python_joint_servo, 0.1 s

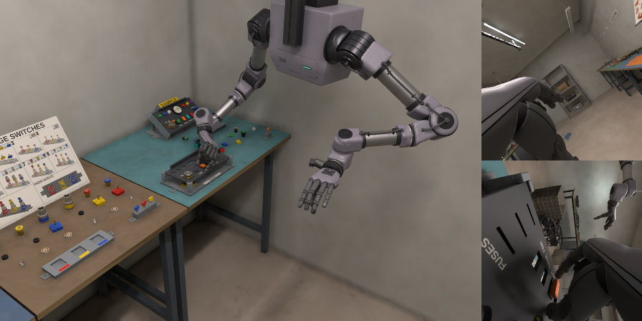R joints -28 30 86 -72 53 16, 317 -266 67, 70 21 -69, -17 98 13, 24, tips 14 19 125, 23 71 126, 5 44 74, -11 40 66, -27 38 59. L joints -38 49 137 141 54 -96, 378 373 228, 60 22 -77, -72 -26 -64, 96, tips 15 12 123, 26 -105 124, 5 -106 125, -16 -106 122, -40 -102 103. Torso joints 604. Base. Camera 1211 1053 981, -56 -67 -49, -77 64 1
right.servo_j([-0.485, 0.525, 1.497, -1.251, 0.922, 0.284])
right.gripper.move(0.024)
right.move_thumb(0.014, 0.019, 0.125)
right.move_index(0.023, 0.071, 0.126)
right.move_middle(0.005, 0.044, 0.074)
right.move_ring(-0.011, 0.040, 0.066)
right.move_little(-0.027, 0.038, 0.059)
left.servo_j([-0.666, 0.860, 2.384, 2.456, 0.934, -1.676])
left.gripper.move(0.096)
left.move_thumb(0.015, 0.012, 0.123)
left.move_index(0.026, -0.105, 0.124)
left.move_middle(0.005, -0.106, 0.125)
left.move_ring(-0.016, -0.106, 0.122)
left.move_little(-0.040, -0.102, 0.103)
torso.move(0.604)
base.move(0.000, 0.000, 0.000)

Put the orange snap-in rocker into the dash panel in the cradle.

right.servo_j([-0.495, 0.538, 1.519, -1.246, 0.915, 0.299])
right.gripper.move(0.022)
right.move_thumb(0.015, 0.020, 0.125)
